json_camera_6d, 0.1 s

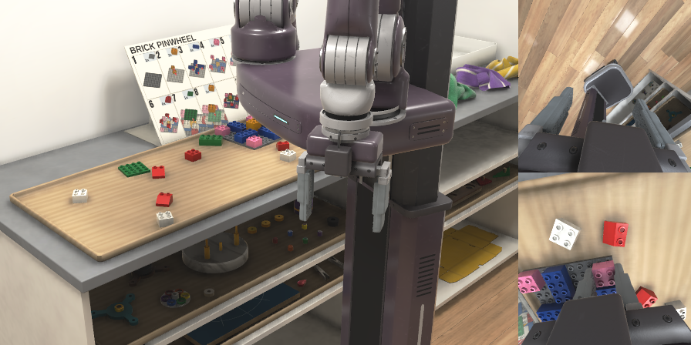R 75 -142 2056, 0 91 41, 72 28 -63, 30. L 116 60 1008, 0 92 39, -94 -13 32, 94. Base. Camera 742, -1 -92 -40
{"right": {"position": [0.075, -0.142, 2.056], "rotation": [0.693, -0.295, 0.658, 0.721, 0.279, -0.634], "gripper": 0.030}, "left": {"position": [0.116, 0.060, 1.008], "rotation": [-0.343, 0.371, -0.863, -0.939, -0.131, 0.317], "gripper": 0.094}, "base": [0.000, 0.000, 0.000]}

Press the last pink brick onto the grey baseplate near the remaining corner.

{"right": {"position": [0.075, -0.136, 2.059], "rotation": [0.693, -0.296, 0.658, 0.721, 0.280, -0.633], "gripper": 0.000}, "left": {"position": [0.116, 0.060, 1.008], "rotation": [-0.343, 0.371, -0.863, -0.939, -0.131, 0.317], "gripper": 0.094}, "base": [0.000, 0.000, 0.000]}
